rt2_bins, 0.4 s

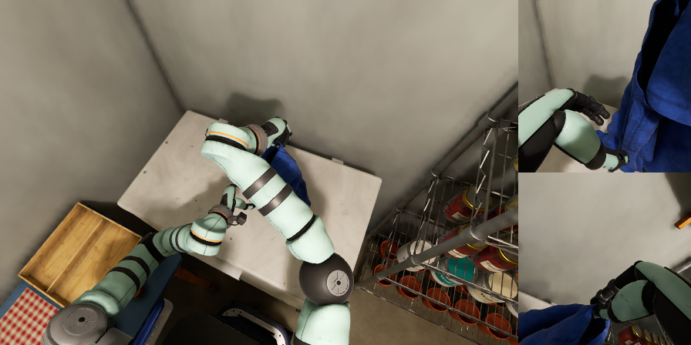R 600 36 430, 24 -9 -97, 89 -37 26, 0, tips 10 33 105, 19 42 105, 1 42 106. L 508 85 262, 56 -48 -68, -68 -73 -5, 48, tips 12 -10 104, 18 -70 105, 4 -70 106. Base. Camera 262 -120 966, 40 27 -88, 42 -90 -8

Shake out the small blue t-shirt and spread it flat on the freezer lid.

0 128 127 128 128 128 128 255 128 128 128 128 128 128 128 128 128 142 116 123 120 131 153 104 128 128 128 128 128 128 128 128 128 128 128 128
